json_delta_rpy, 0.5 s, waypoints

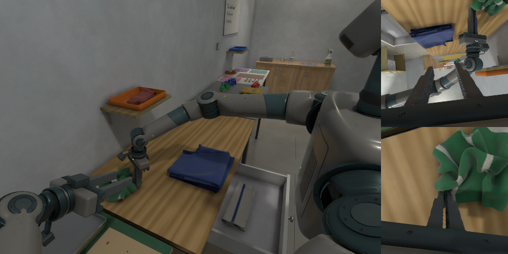R 773 -53 785, 12 9 -99, 89 -44 7, 6. L 615 167 1064, -1 -91 -42, 100 0 0, 49. Base. Camera 234 475 1479, 38 -79 -48, -91 -43 -1

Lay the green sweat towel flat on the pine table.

{"right": {"position": {"x": -46.6, "y": -7.9, "z": 200.4}, "rotation": {"roll": -4.4, "pitch": -9.2, "yaw": 9.1}, "grip": 0.04}, "left": {"position": {"x": -0.6, "y": 0.1, "z": 0.5}, "rotation": {"roll": 0.0, "pitch": -0.1, "yaw": 0.0}}, "base": {"forward": 0.1, "left": 0.1, "turn_left": 0.0}}
